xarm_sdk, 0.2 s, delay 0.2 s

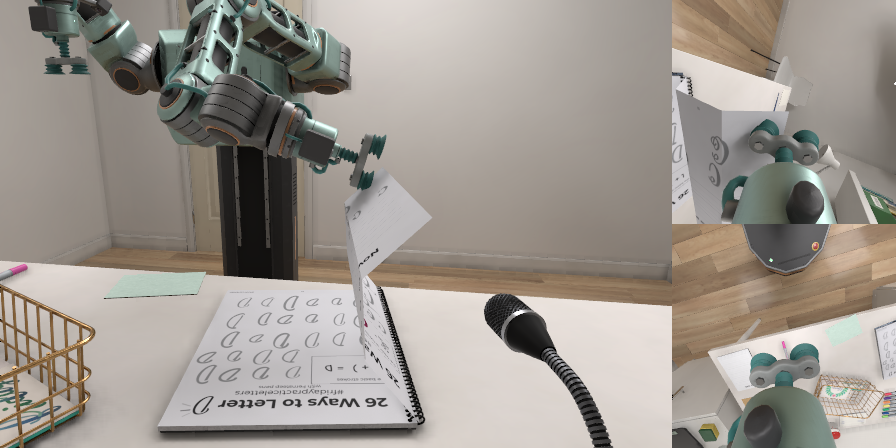R 453 -136 313, 0 0 -100, 0 100 0, 40. L 599 400 190, -16 92 -36, -2 36 93, 40. Camera 1171 437 264, -96 -15 -26, -15 99 1
right.set_servo_cartesian([453.3, -135.5, 313.3, 179.9, 0.0, 180.0])
right.set_gripper_position(850)
left.set_servo_cartesian([598.8, 400.1, 190.4, 111.0, -2.2, -171.0])
left.set_gripper_position(850)

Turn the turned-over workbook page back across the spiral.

right.set_servo_cartesian([453.3, -135.4, 313.4, 179.9, 0.0, 180.0])
left.set_servo_cartesian([576.6, 396.0, 190.4, 111.0, -2.2, -171.0])
